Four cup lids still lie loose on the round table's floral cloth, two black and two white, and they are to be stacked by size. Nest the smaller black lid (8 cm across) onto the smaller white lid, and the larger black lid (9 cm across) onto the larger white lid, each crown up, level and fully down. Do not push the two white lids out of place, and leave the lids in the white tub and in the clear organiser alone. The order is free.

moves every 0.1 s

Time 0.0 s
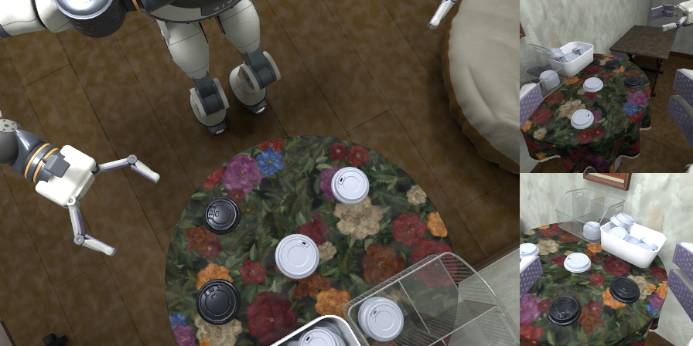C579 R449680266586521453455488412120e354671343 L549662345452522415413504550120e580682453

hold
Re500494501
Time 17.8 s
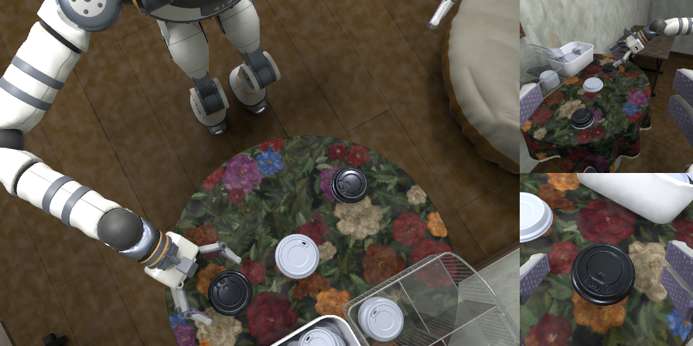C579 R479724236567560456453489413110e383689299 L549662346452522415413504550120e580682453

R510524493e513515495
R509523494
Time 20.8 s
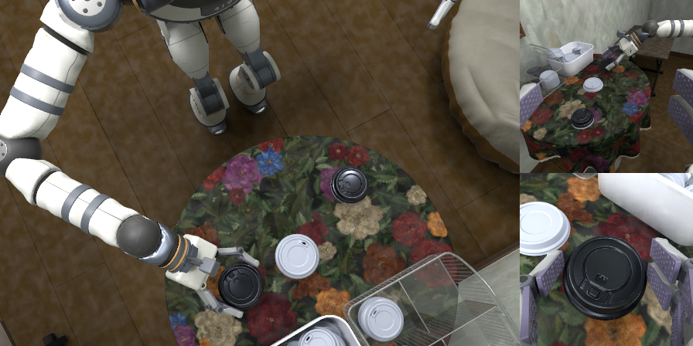C579 R488724238571560463462488408085e391692294 L549662345452522415413504550120e580682453

R530502520500487500500e518509493
R522504514500491500500
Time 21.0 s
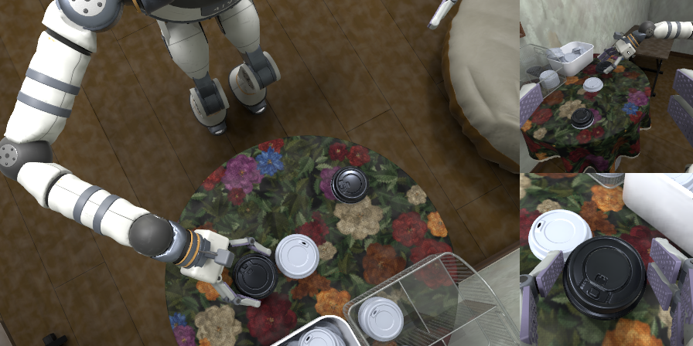C579 R496724243575560472474488404085e395694293 L549662345452523415413504550120e580682453

R515504509500494500500
R507502505
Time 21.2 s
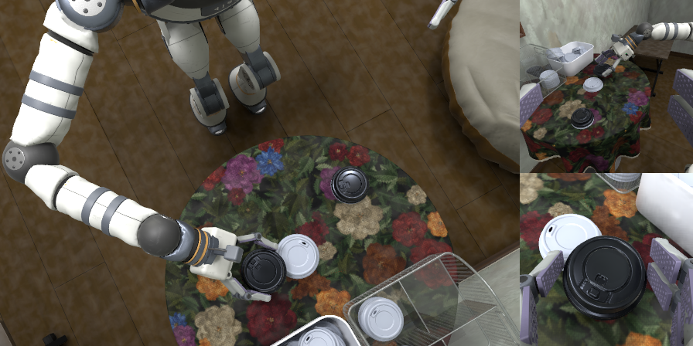C579 R500725245576560475478488403085e397694292 L549662345452523415413504550120e580682453

hold
hold
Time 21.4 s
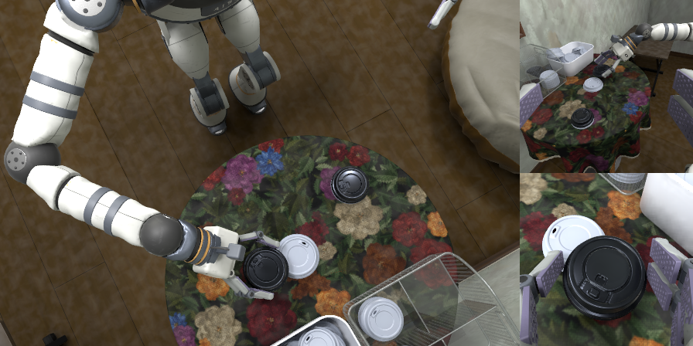C579 R500725246576560476479488403085e398695292 L549662345452523415413504550120e580682453

hold
R508501503
R517501506
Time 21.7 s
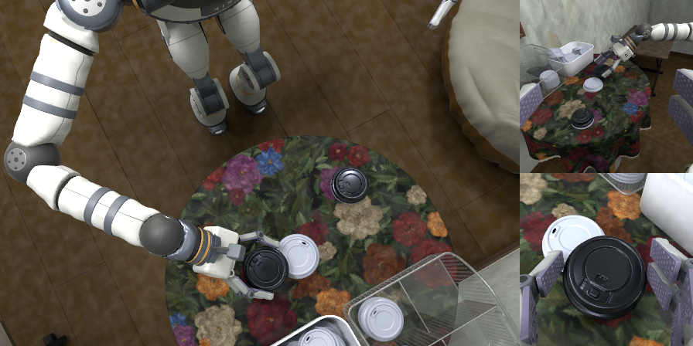C579 R501725246576560476479488403085e398695292 L549662345452523415413504550120e580682453

R525501510
R528501511
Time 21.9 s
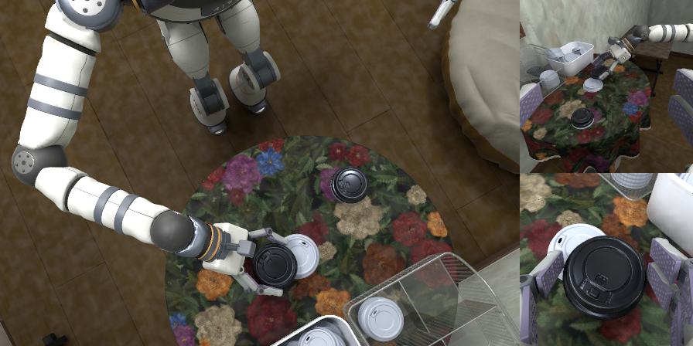C579 R506726248576560476479488403085e401695291 L549662345452523415413504550120e580682453

R527503511
R524505510
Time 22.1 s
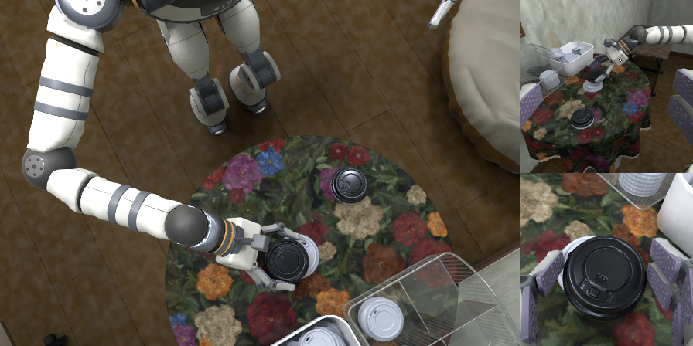C579 R512726250576560476479488403085e406696290 L549662345452523415413504550120e580682453

R516507507
R510509504
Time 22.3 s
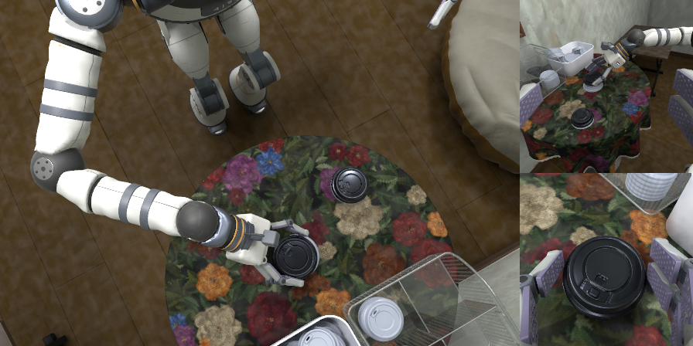C579 R515727252576560476479488403085e408697289 L549662345452523415413504550120e580682453

R504511501
R502511501
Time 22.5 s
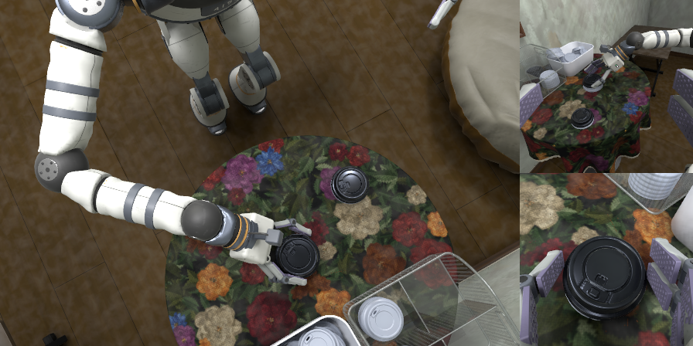C579 R516730252576560476479488403085e409698289 L549662345452523415413504550120e580682453

R500509501
R499507500
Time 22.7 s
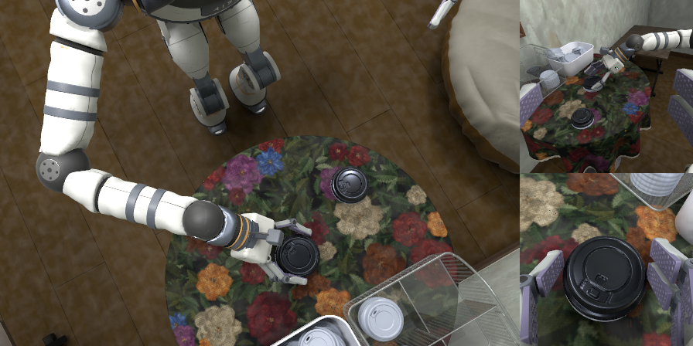C579 R517731252576560476479488403085e409699290 L549662345452523415413504550120e580682453

R499504499
R500502499500500500521
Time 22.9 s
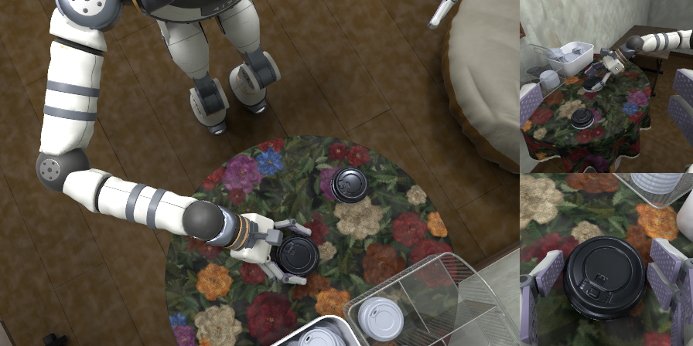C579 R516732252576560476479488403086e409699290 L549662346452522415413504550120e580682453

hold
hold
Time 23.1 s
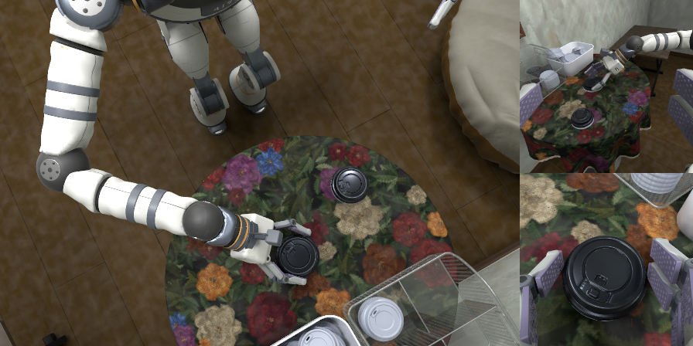C579 R516732252576560476479488403086e409699290 L549662346452522415413504550120e580682453

hold
hold
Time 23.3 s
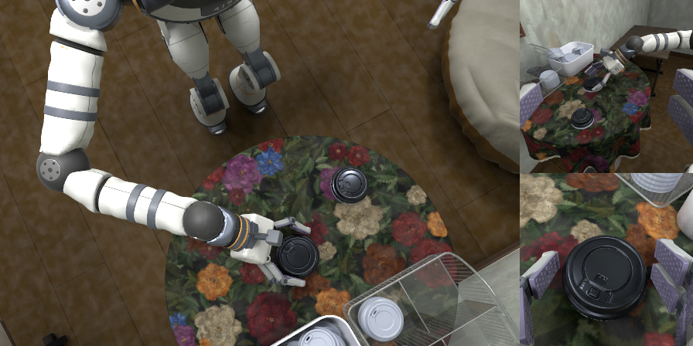C579 R516733252576560476479488403102e409699290 L549662345452523415413504550120e580682453

hold
hold
hold
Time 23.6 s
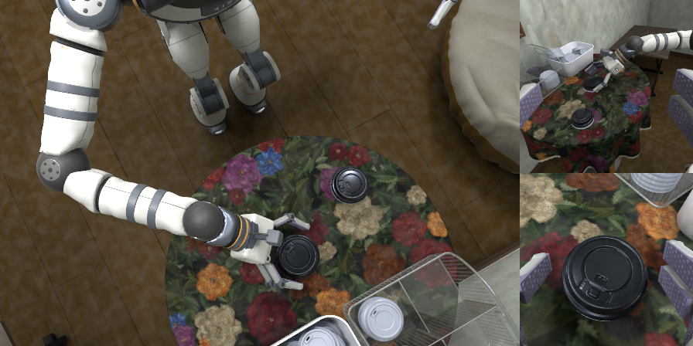C579 R516733252576560476479488403106e409699290 L549662345452522415413504550120e580682453

R500489501e500499500
R498478501
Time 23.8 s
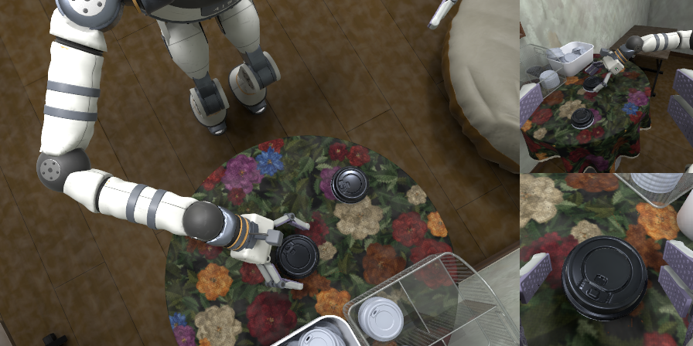C579 R516731252576560476479488403106e409699290 L549662345452523415413504550120e580682453

R491464503
R481457506
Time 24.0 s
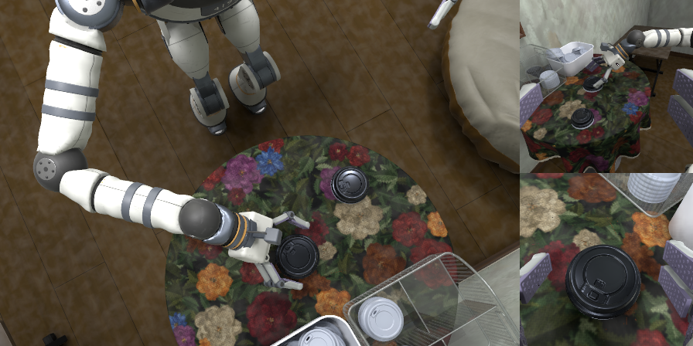C579 R515725252576560476478488403106e408697289 L549662345452522415413504550120e580682453

R470457510
R462464512
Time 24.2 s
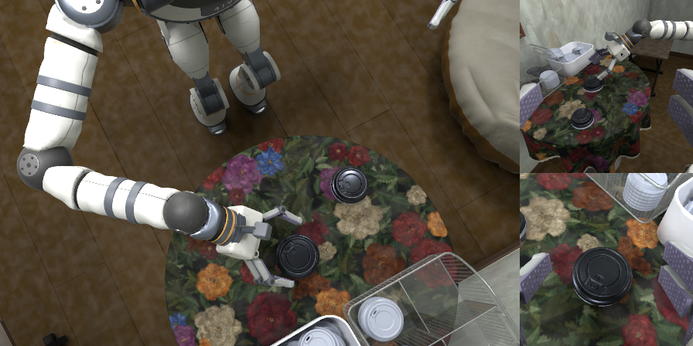C579 R509716254576560475478488403106e402692290 L549662345452522415414504550120e580682453

R460473513
R462481513
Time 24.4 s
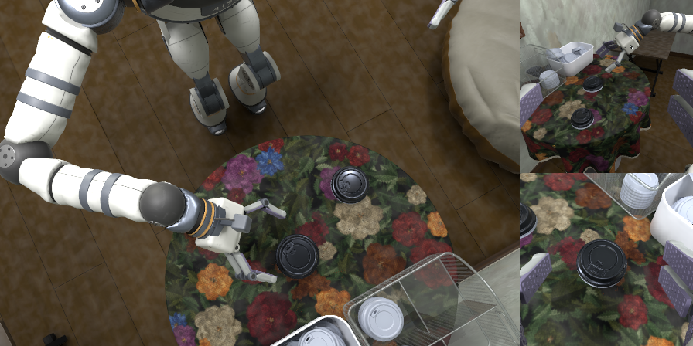C579 R501710257576560475478488403106e395688292 L549662345452522415414504550120e580682453

R472488510
R481494506
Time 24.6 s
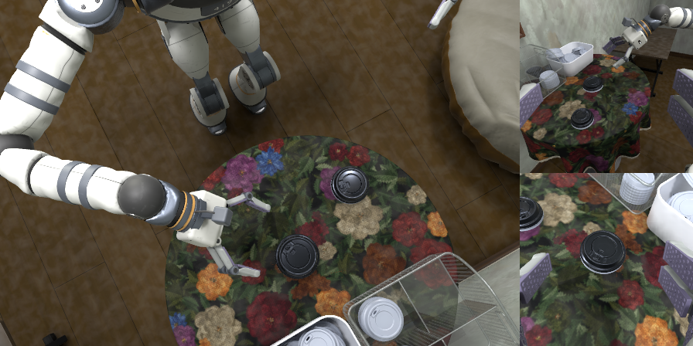C579 R495707259576560475478488403106e389686295 L549662346452522415414504550120e580682453

R491497503
hold
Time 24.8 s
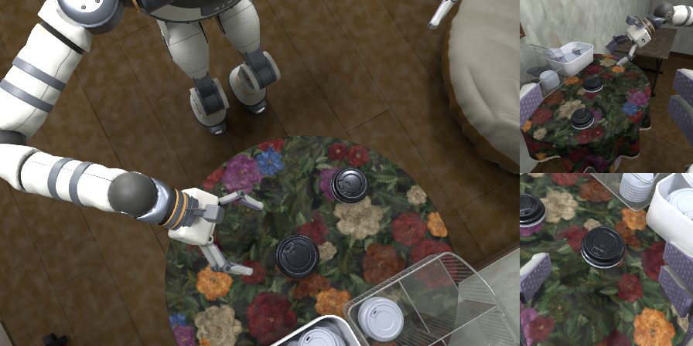C579 R493706259576560475478488403106e386685296 L549662345452522415413504550120e580682453

R500500500
hold
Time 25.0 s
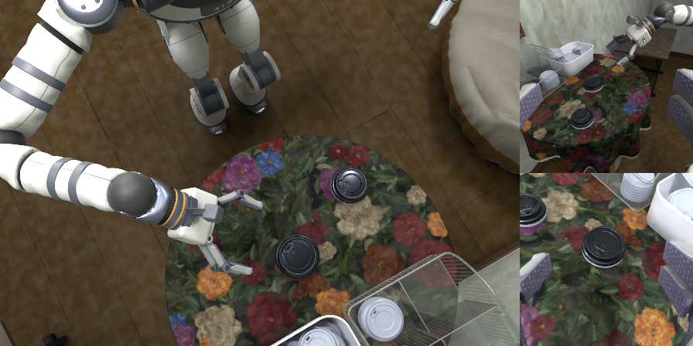C579 R493706260576560476479488403106e386685296 L549662345452522415413504550120e580682453

hold
hold
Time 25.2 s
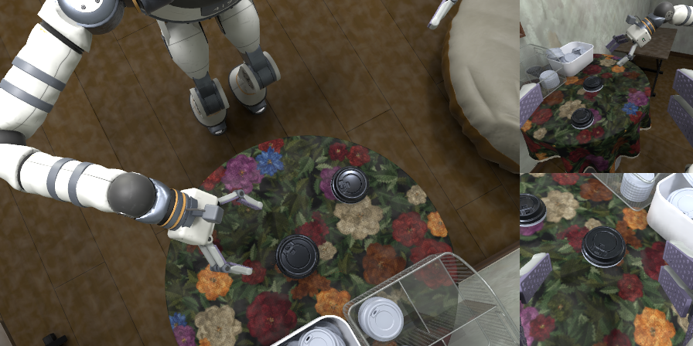C579 R493706259576560476479488403106e386685296 L549662345452523415413504550120e580682453

hold
hold
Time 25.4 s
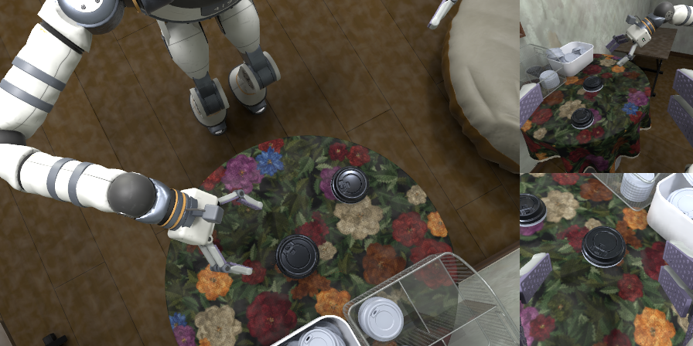C579 R493706259576560476479488403106e386685296 L549662345452523415413504550120e580682453

hold
hold
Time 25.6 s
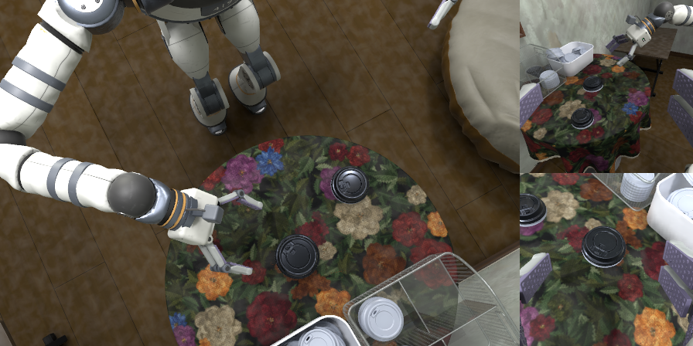C579 R493706259576560476479488403106e386685296 L549662345452523415413504550120e580682453

hold
hold
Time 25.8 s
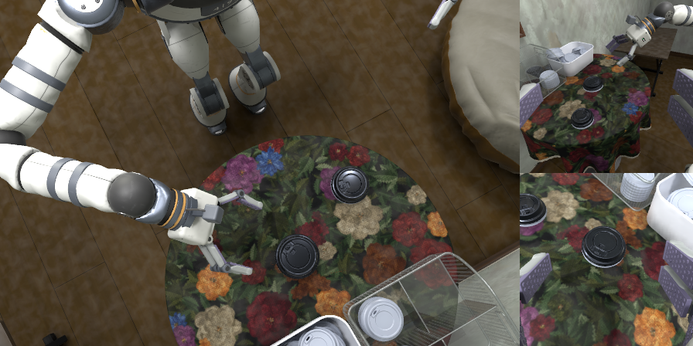C579 R493706259576560476479488403106e386685296 L549662345452523415413504550120e580682453

done
